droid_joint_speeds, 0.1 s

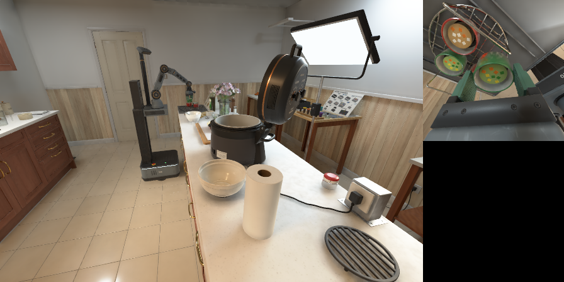R joints -4 18 111 0 52 50, 474 32 140, 0 0 -100, -71 -71 1, 71. Torso joints 568. Base. Camera 204 -2320 545, 21 89 -40, 97 -24 -1

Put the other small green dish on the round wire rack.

[0.00, 0.28, 0.07, 0.00, -0.35, 0.00, 0.30, 0.001, 0.000, 0.000, 0.00]
